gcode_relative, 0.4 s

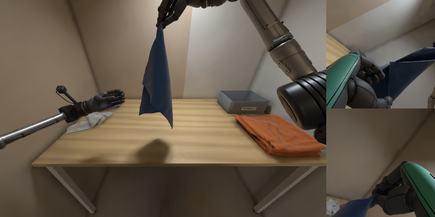R 617 7 577, 26 59 -76, 31 70 65, 0, tips 16 43 123, 22 51 126, 5 47 125, -13 47 122, -28 49 109. L 571 199 332, -34 -90 28, -94 35 -2, 36, tips 15 -21 125, 21 -72 125, 4 -72 125, -13 -73 121, -28 -75 109. Base. Head 0 24. Camera 148 0 523, 86 0 -52, 0 -100 0

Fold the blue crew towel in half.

T1 G91 G1 X-10.6 Y-2.3 Z-0.9 A0.0 B-0.1 C5.1 S0.0
T2 G91 G1 X11.0 Y-11.0 Z13.6 A3.2 B-1.7 C-1.9 S36.2
